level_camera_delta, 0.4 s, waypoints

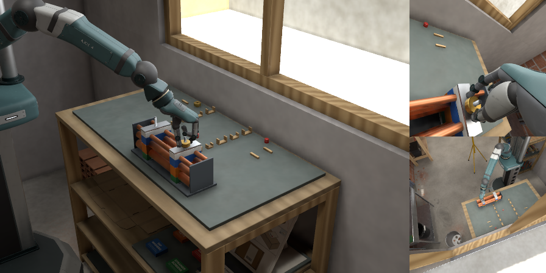R -61 707 1285, -1 100 0, 98 1 -21, 5, tips 1 31 125, 29 57 125, 7 45 70. Base. Camera 853, 0 47 88, 100 1 0

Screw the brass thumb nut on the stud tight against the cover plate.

R500501500500500500495t516512496i491490494m500500501 B500500500
